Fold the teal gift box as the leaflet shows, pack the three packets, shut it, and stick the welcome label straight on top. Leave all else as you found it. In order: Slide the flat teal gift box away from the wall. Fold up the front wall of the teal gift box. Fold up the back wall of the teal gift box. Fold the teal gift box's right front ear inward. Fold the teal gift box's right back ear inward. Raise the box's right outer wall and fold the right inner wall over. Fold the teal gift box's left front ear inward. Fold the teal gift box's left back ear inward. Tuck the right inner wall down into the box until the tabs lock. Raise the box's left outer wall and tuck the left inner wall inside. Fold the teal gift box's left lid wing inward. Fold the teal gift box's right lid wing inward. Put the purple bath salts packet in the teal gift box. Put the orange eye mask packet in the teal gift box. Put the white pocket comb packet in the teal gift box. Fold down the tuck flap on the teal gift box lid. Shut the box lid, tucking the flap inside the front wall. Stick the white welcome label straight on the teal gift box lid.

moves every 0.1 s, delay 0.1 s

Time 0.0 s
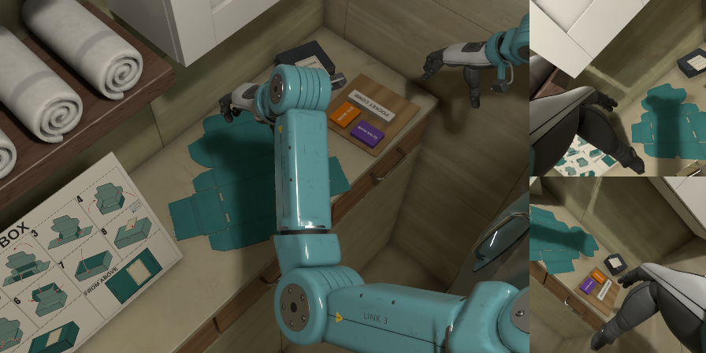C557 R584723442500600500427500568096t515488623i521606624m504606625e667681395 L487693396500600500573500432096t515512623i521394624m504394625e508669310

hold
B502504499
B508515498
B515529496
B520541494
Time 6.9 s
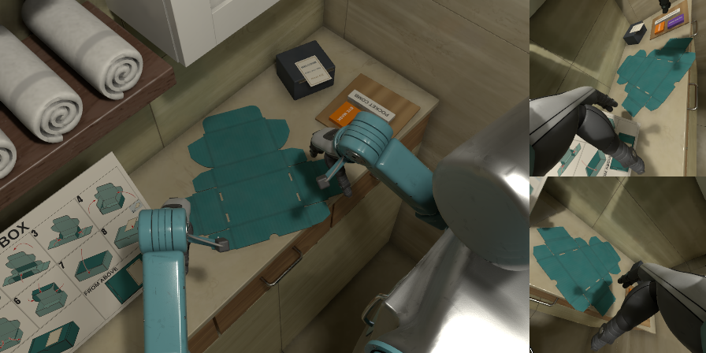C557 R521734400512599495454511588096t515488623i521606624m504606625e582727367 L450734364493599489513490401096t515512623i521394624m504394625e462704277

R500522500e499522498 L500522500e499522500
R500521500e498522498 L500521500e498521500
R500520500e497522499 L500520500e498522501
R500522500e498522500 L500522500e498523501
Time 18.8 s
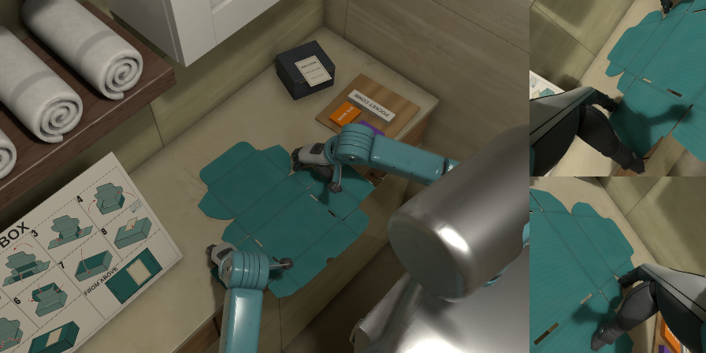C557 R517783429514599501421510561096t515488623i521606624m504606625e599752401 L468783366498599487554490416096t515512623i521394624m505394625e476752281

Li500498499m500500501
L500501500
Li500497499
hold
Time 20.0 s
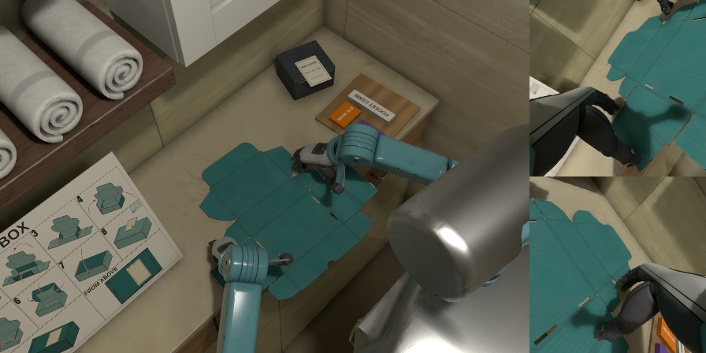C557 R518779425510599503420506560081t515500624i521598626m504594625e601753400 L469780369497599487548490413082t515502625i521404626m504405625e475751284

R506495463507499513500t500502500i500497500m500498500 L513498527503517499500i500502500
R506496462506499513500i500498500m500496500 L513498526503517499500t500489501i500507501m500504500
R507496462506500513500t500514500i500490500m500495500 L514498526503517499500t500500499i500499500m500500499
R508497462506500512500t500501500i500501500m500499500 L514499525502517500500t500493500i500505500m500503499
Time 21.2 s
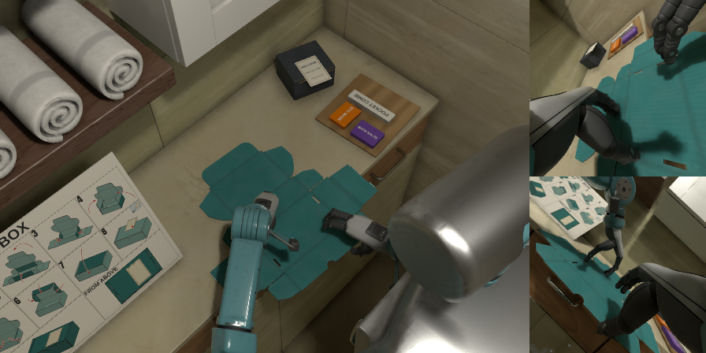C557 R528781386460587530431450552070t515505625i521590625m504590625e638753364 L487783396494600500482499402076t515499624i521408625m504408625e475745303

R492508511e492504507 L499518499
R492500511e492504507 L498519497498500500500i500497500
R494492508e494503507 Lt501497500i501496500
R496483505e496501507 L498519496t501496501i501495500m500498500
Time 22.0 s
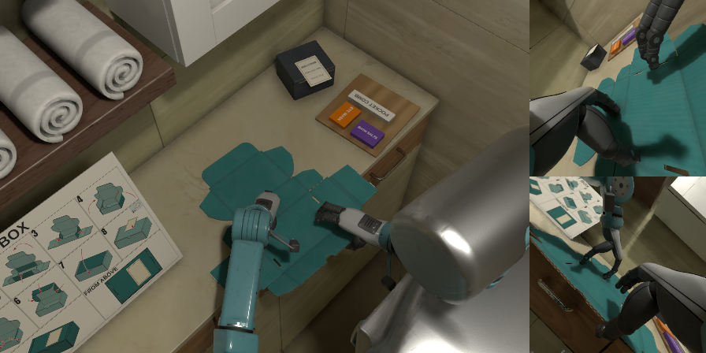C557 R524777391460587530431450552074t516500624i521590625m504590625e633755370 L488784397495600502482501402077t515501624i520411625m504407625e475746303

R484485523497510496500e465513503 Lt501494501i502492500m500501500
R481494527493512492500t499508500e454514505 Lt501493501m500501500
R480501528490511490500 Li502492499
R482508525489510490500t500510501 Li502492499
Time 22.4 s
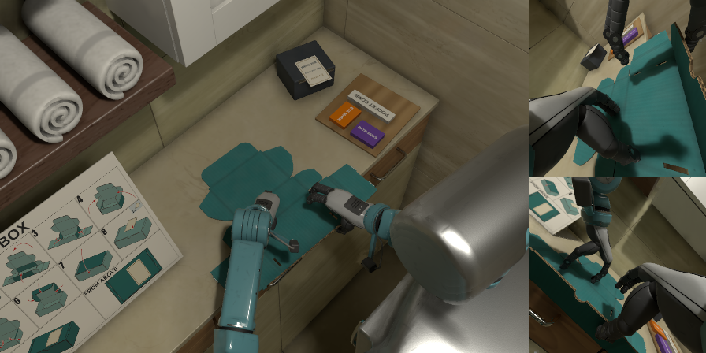C557 R518772400471591529435459565074t514500624i521590625m504590625e615761372 L488784397495600502482501402076t515500624i521409626m504407625e475746303

R485513520490508491500t500510501 Li502492499
R488514515491504493500e475501511 Lt501493500
R491513512493501495500t501510501e486498515
R494511509497500497500t502509500e494498511
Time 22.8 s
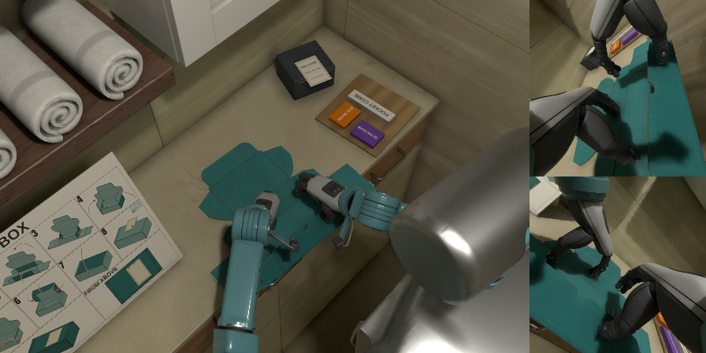C557 R513776406484597519438475574072t513503624i521590625m504590625e605762375 L488784397495600502482501402078t515500624i521407626m504407625e475746303

R497510507t503511501
Rt504513501 Lt501493501i501496499
R498508505 Li500500499
R498508505501500500500t504514501 Lt501492501i500501500
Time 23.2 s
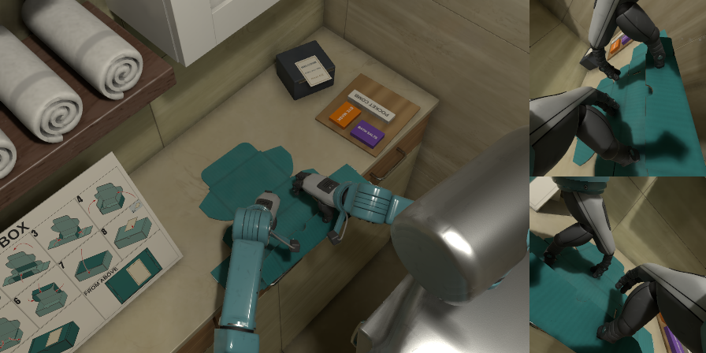C557 R513777407487598515437480575074t513500624i521590625m504590625e602761378 L488784397494600501482500402080t515500624i522402625m504407625e475745303

Rt504515501 Li500503500
Rt504516501 Lt501491502i500503501m501500502
R498507504t504514501i500502500m500502500 Lt501490501i499505500m501503501
R499499500501497501500 Lt501488501i499511501m501508501
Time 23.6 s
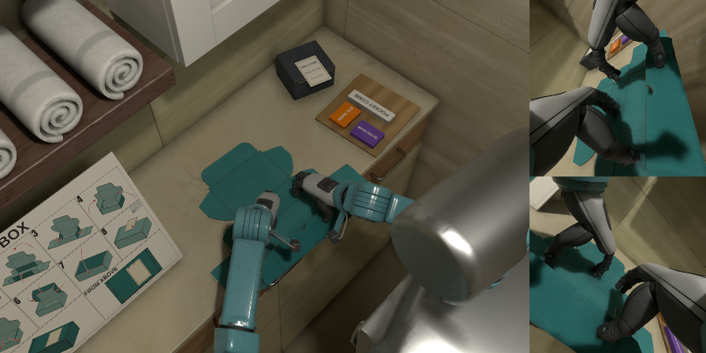C557 R513777407488598514436481575074t514501624i521590625m504590625e602761378 L488784397494600501482500402080t515501624i522403625m504408625e475745303

R502489495501492501500 L498517497t501487500i499515501m501513501
R505483490501488501500t504513501 L498508498i499515501
R508481485500485500500t502507501 L497498498498499499500i499514500
R505482487499483498500t501503501 L492494496497495495500t500488500i500511500m500505500
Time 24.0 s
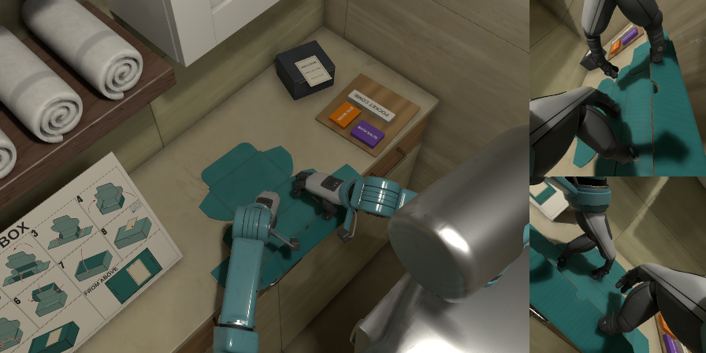C557 R514772404486598513428481566065t518511625i521591625m504591625e604761380 L488783398495600501482500402063t515493624i521412625m504417626e475746303

R500483493498483497500t500499500 L485492494497491489500t500496500i500504500m500502500
R494491501498483497500t498492500 L481493491496489486500t500497500i500502500
R490501507498483497500t497490499 L480494490496488486500t501490499i500508499m500505499
R491509507499483496500t497491499 L481494489497488486500t500499500i500501500m500501500
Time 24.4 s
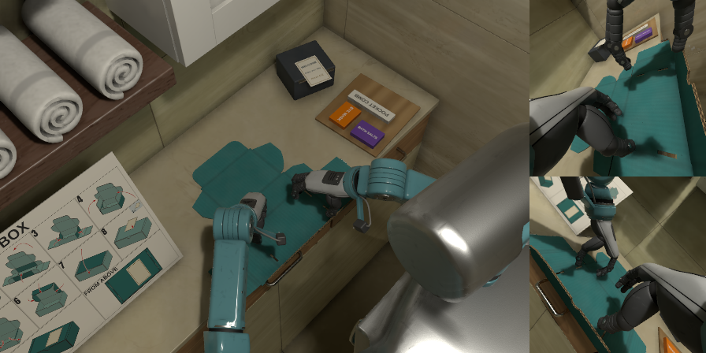C557 R514767402487599507413485547068t517509625i521591625m504591625e605758388 L482780395510599497494498400050t515486624i521421625m504421626e473745302

R493513503500482496500 L481494488497489486500i500499500
R495515499501482496500 L481493488496489486500
R497516499501482495500 L481494488496488486500
R498516498501482495500 L481494488497488486500
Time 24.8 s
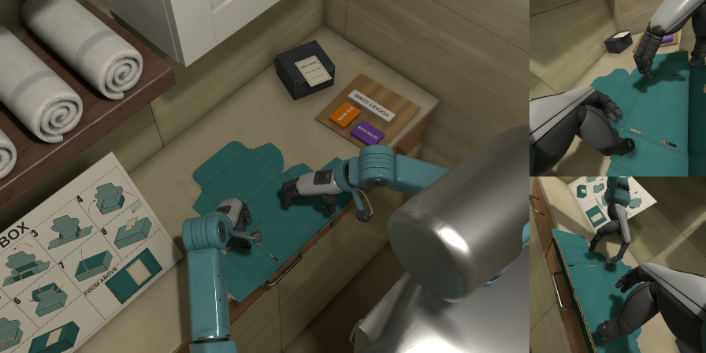C557 R511773403493600505402492519074t515502625i521591625m504591625e605754397 L474777389534594496512492401048t515485624i521422625m504422626e470744297

R499517496500482495500 L481494487497489486500
R501520495500484495500 L482495489497490485500
R502523495501486496500 L483498490498490485500
R502519497501491498500 L484502492499491484500
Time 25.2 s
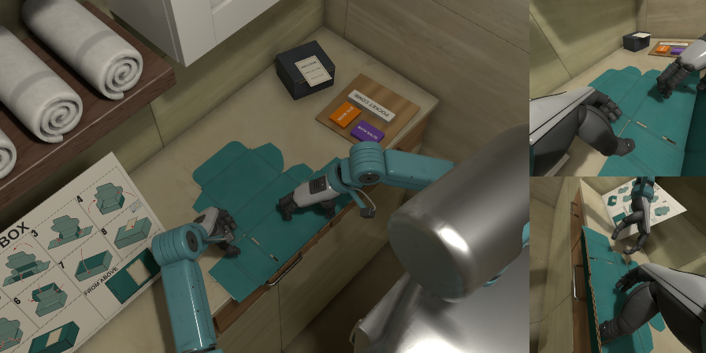C557 R511780401498600505400498498074t515502624i521591625m504591625e605752401 L468774385551586499523485404048t515485624i521422625m504422626e468744294

R501512498 L485505494501492483500
R501509500 L487507495502493483500
R501508500t501500500 L487507495502494483500
R502509499502500502500m500501500 L487508495502494483500
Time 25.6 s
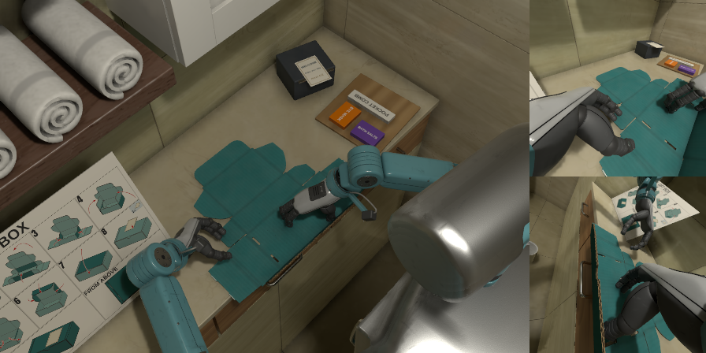C557 R511784400498600506400499492075t514501624i521591625m504591625e606752401 L463776382570571508530480407048t515485624i521422625m504422626e468744292

R502509499505500505500 L487508496502493483500
R503509498508500507500m500502500 L487508495502493483500
R503510498510501509500i500502501m500503501 L488507496502493484500
R503510498511501510500 L492505498501496490500
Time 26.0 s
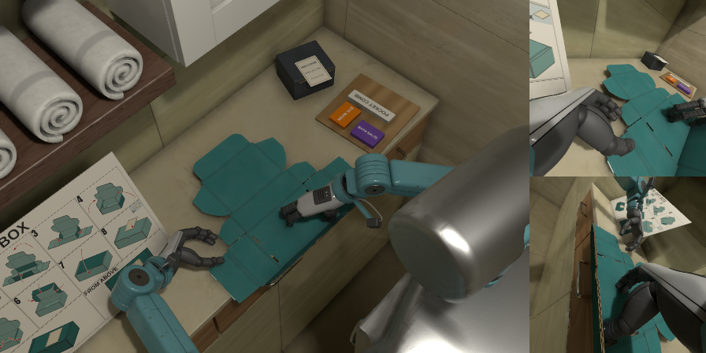C557 R512784400487598516401488491075t514500624i521590625m504591625e612753398 L458778380586548519534475409048t515485624i521422625m504422626e469745293

R504511499511500510500t502502501
R503511499510500508500t502503500
R502511500509501506500i501503500 L500501502
R500510501505501504500t501504501i501501500 L508502509500499499500
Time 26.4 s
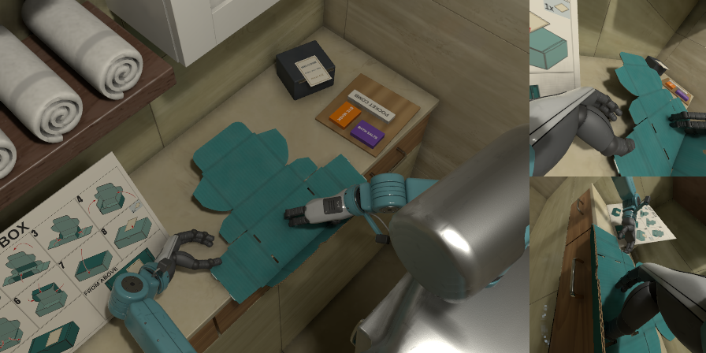C557 R512784399475592529403477489076t514501624i521591626m504593626e618754393 L457778380587545520534474410048t515485624i521422625m504422626e469744294

Rt501509501i500497500m500497500 L518503517500499498500
R499509502500500499500t502510501i500495500m500496500 L525503522500500498500
Rt502512501 L526503524501500498500
Ri501495500m500496499 L526503524501499498500
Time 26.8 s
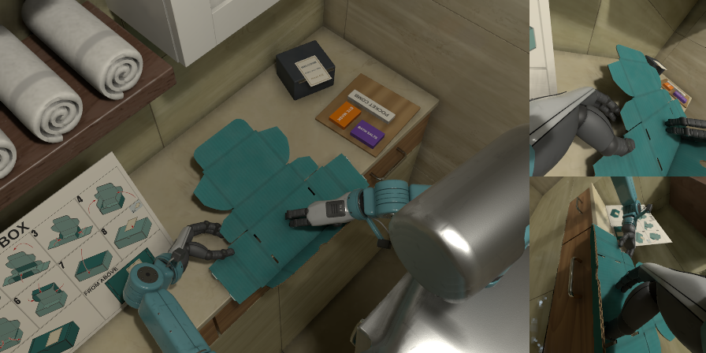C557 R512784399472591532404474488075t514501624i520590626m504592625e620755391 L465779387588543520534474410048t515485624i521422625m504422626e472746297

L524503522501499498500
R499509503496501495500t501510500i501496500m500498500 L517502514502500497500
R498509504492501492500t501506500i501497500 L507501505503500496500
R497508505490500489500t501503500i501497501 L501501499503500497500
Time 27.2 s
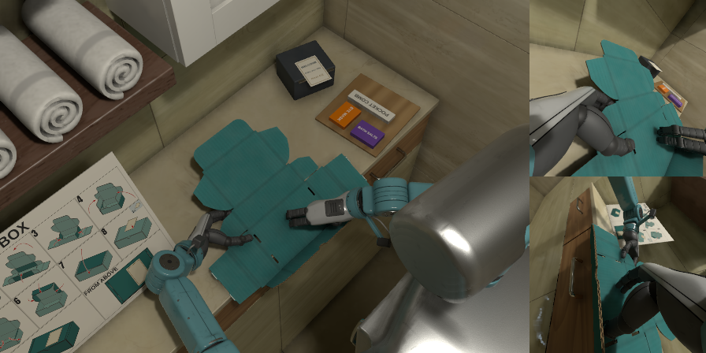C557 R512784399475593528403477489071t514504625i520591625m504589625e619754392 L474780394589539522533475409048t515485624i521421625m504422626e477748301

R497508505489500488500t501502500i501498500m500502500 L501501498503500498500
R497509505489500487500t501501500i501499500 L501502499504501500500
R498509504489501486500i501500500 L501502499505502501500
R499511503490501486500t501498500m500503501 L501501499504502501500i501502501
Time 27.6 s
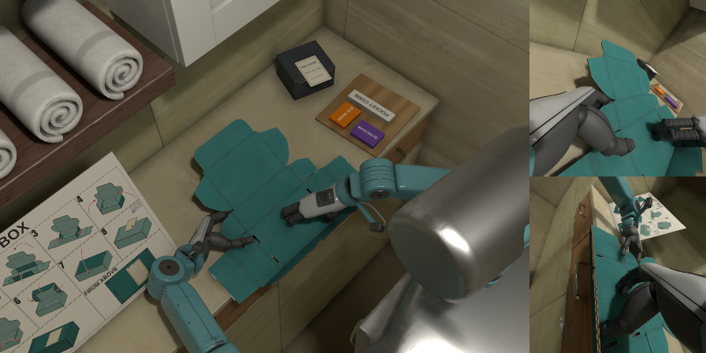C557 R511783400489599512401490491069t515505624i521589625m504588624e610752400 L474780393590536523532480408049t515485624i520419625m504422626e478749301

R499515503493501486500t500497500i501503501m500505502 L501501500504501501500i501503501
R501515502496501488500t500497500m500506502 L504499500507501504500i502505501
R502516501i501505501m500508502 L508498501512502506500i502506500
Rm500508501 L511497502515503508500i503507500
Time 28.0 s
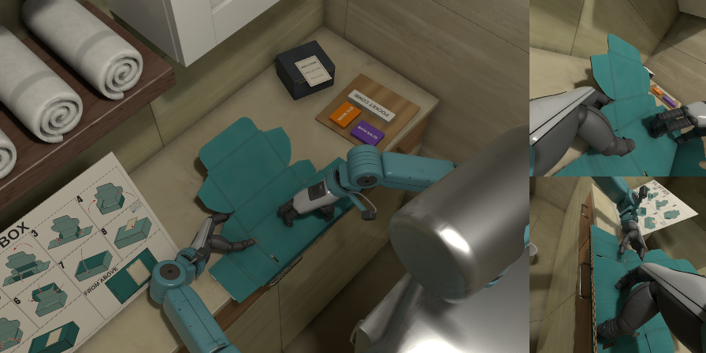C557 R511783400498600505400498492071t515502625i521589626m504588625e605751402 L475781392588539526532490406050t515485624i520418626m504422626e480750299

Ri501506500m500508501 L513497503516504509500i503508499
Rm500507501 L513498502516504510500i503508499
Ri501507500 L513499501516503511500i502508499
Ri501507499m500503500 L512500500515502511500
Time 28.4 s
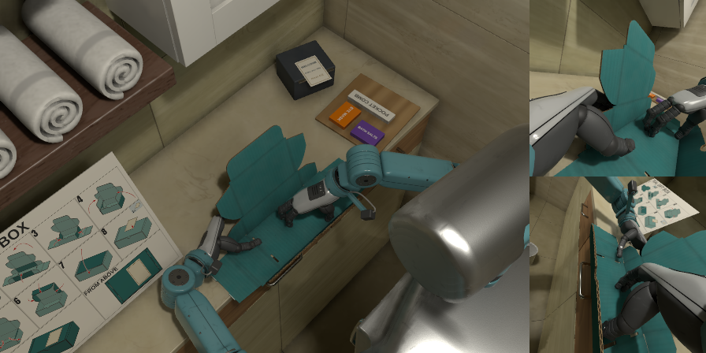C557 R511783400499600505400499492074t515502624i521589626m504594626e605751402 L480780394583545532528515405048t515485624i522422625m504422626e485753298

Ri501508499m499502500 L512501500514502511500e508507491
L511502502514501511500e504505491
Ri501508499m499500500 L510503503513501510500e505504494
Rt501499500i501509499 L507506501508501506500
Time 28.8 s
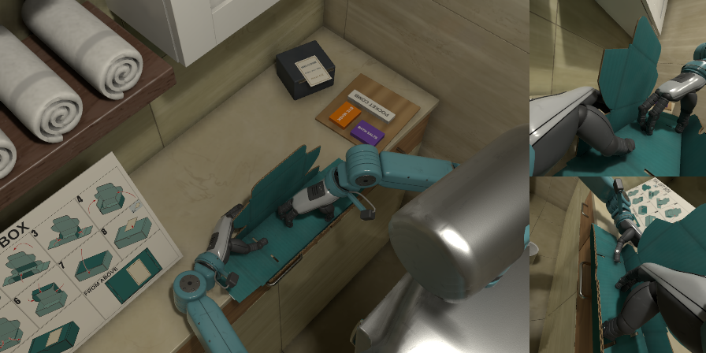C557 R511784400499600505400499492075t515502624i521589626m504595626e605751402 L483781394576551540524535410047t515485624i522423625m504422626e487755295

L506510499i500503500
Ri501510499m500499500 L504516498
Rm500498500 L504522498i499503500
Rt501498500 L504520499t494504501i499504500
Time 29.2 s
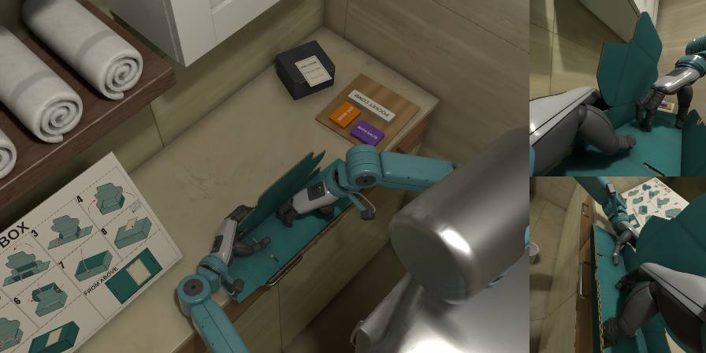C557 R511784400499600505400499492075t515503624i521590625m504595625e605751402 L484783394575550543523541412043t522480624i523421626m504422626e489756295

Ri501511499m500497500 Lt489508501
Lt487512502i499506500
Rm500497500 Lt485514501i499506499
Rt502497500i502512499 Lt483516501i499507499
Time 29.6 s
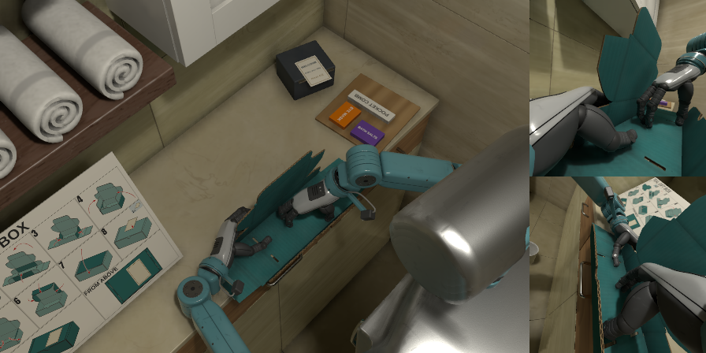C557 R511784400499600505400499492073t515503625i521590625m504592625e605751402 L484784394575550543523541412040t526476623i521420626m504422626e489755296

Lt482517501
R501514500 L504511499t480518500
R501513500t501498499m500501500 L503507499t478519500i500507499
R503511499 L502504500t476520499
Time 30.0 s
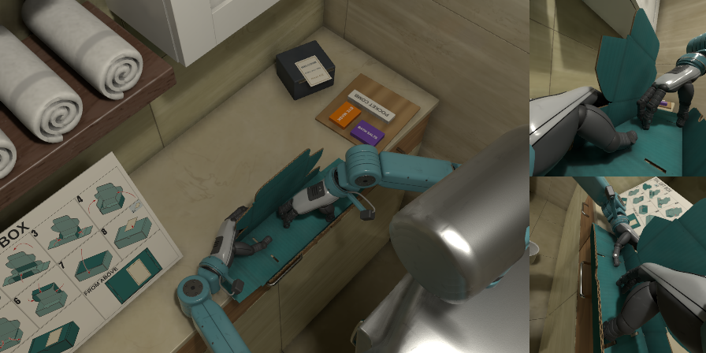C557 R511784400500600505400500492080t515500624i522600625m504589624e605751402 L484784395576550542523540411041t525478623i520421625m504422626e489755296

R505510498i500500499 L501502500t474520499
R505509496t501500500i499498500m500502502 L500503500t473519497i501505500
R506509495i499495500m500502502 L499505499t474518496
R507509495i499494501 L499509498t474516495i501503500
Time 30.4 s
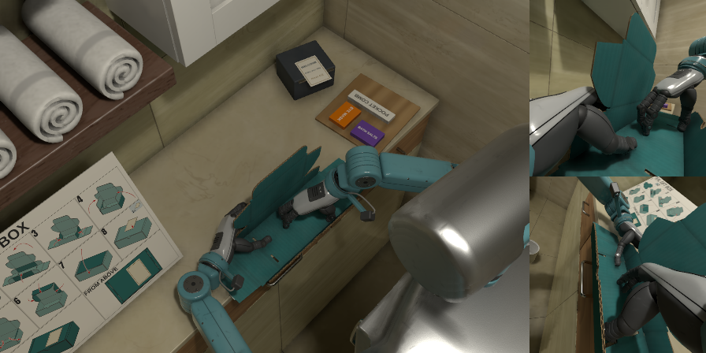C557 R511784400500600506400501492079t514502624i522600624m503592624e605752402 L484781396576550542523540411047t519485625i520424625m504422626e489756296

R506511495t503498501i499493501m502501503 L499514497i501502500
R504513496i500494501m503499502 L499519497t475513495
Rt505495501i500494501m503498502 L500522497t473513495i501501500
R503515497t506495500i500495501m503498502 L501522497t471513495
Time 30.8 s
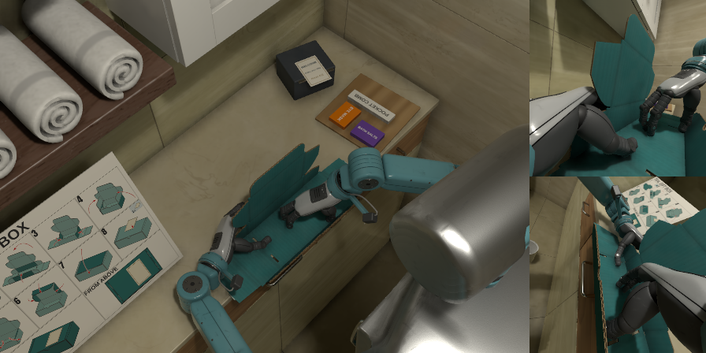C557 R512784399499600507400500492075t512504625i521594625m503594625e606752401 L484782396576549542524540411048t521485624i521423625m504422626e488755297

Rt507494499m503497501 L501521497t469512495
Ri500496500 L502520497t469512496i500503500
Rt508495500i500496500
Rt509495500m502498501 Lt469512496
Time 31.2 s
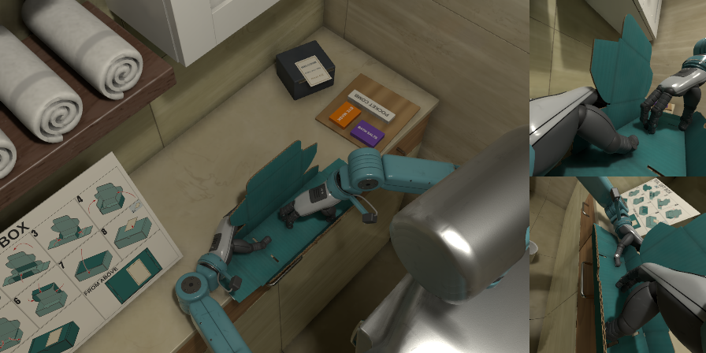C557 R512784399499600507400499492075t512503624i521593625m504593625e606752401 L483783396577549542523539411047t523484624i522421625m504422626e488755298

Rt510495500m502498501
Ri501496500 Lt468513495
R506513497t511493499i501498500m501500501
R507499497t511487499i501504501m501506501 L501517497500495504500i500505500
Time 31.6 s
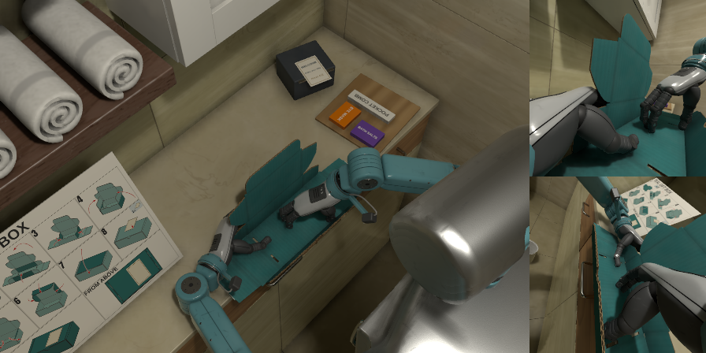C557 R512784399499600507400499492075t512502624i521592625m505593625e605752401 L483783396577549542523539411047t524483623i522421626m504422626e488755298

R508481498t512480497i500508501m501513501 L500517496500489504500t469511496e514510481
R510469502497503498500t510477495i500510500m501515500 L499517494500485504500e514511474
R515469507495507500500t506481493i500509498m499509499 L499517494501485504500t467508495i499505499e513509474
R520478513493511500500m498502499 L499517495501490504500t469509496
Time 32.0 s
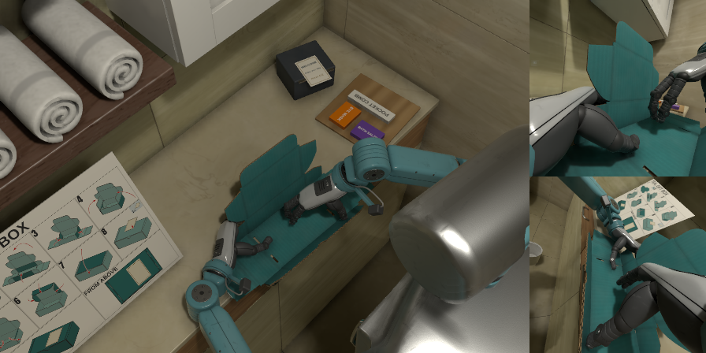C557 R516775399502600504400502494096t524484621i522602625m506606626e606750404 L483783395569549553537539415047t525484623i521422626m504422626e491758291

R524486516492513501500t493503501 Lt471509496
R526490516491514502500t494508505 L499517498500498504500t471509497
R527491515490514502500t495509505 L500516498t472509498i500502500
R531495509489514502500t498505502 Lt473509498
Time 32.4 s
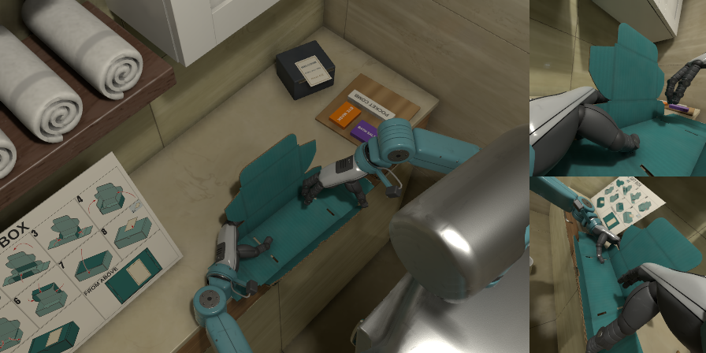C557 R526768405499600491401500513096t519484622i522606624m504606625e616748405 L483784395566549557542539418046t526484623i521424625m504422626e493759287

R537500500489513503500t497503501 Lt474509498i501501500
R541504493489512503500 Lt474510499
R542506490489512503500e553487469 Lt475509499
R540508490489512504500 Lt476510499
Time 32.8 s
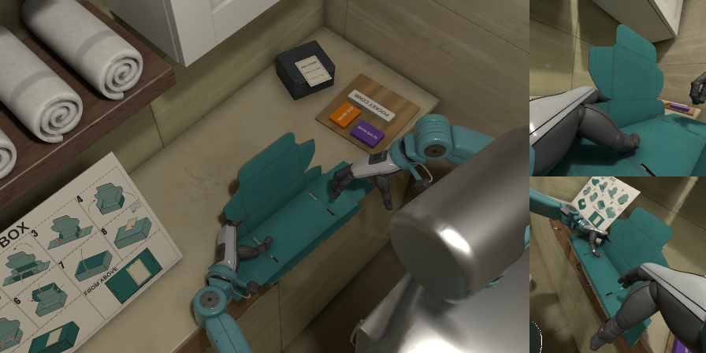C557 R542768404491597476405499531096t516488623i522606624m504606625e635744399 L482784395566549557542539418046t528484623i521422625m504422626e493759286

R537511491490511503500 Lt477510500
R523524495493507502500 Lt478510500
R507537500 Lt479509500
R495528508 Lt479510500i500501500
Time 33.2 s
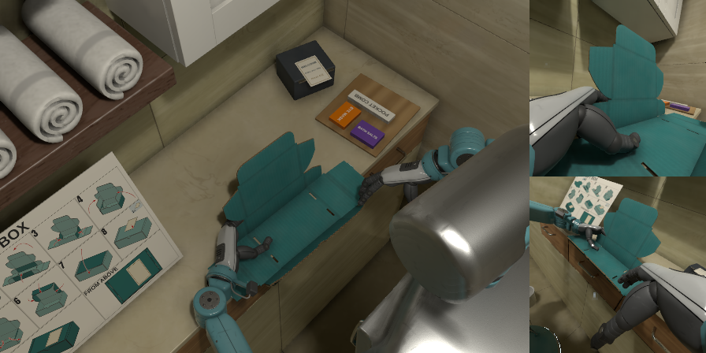C557 R554777400483593467410499544096t516488623i522606624m504606625e652739383 L482784395565550557542539418046t528483622i521422625m504422626e493759287

R488508515i499500500
R480494517501500499500 L502513499
R473489514502500498500
R469490504503500498500 Lt478509501
